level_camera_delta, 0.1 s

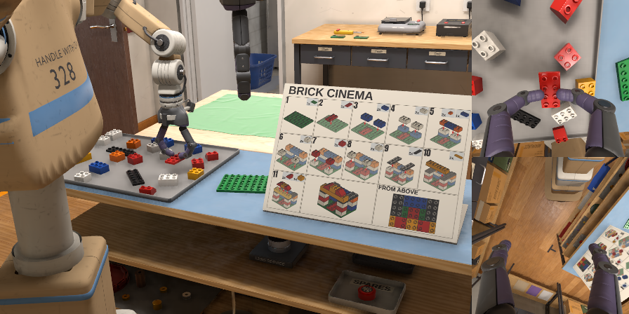R -1 184 800, 0 100 0, -2 0 100, 126, tips 0 -74 146, 0 74 147. L -186 550 1458, 1 100 0, 84 -1 -54, 17, tips 0 17 130, 0 -17 130. Base. Camera 594, -2 36 93, 100 5 0

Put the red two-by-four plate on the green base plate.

R500500500500500500500 L546496469500489501485t500498499i500504498 B500500500
